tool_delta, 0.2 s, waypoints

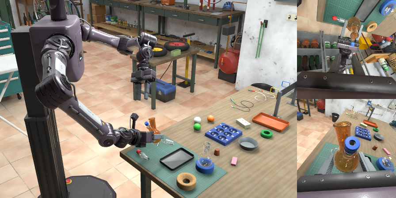R 28 726 1096, 66 39 64, 75 -34 -57, 63. L -29 561 1164, -5 74 -67, 86 -31 -41, 28. Camera 836, 0 44 90, 100 0 0

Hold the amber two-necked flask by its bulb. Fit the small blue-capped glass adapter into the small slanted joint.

R481542492492498511490 L500501490500500500500
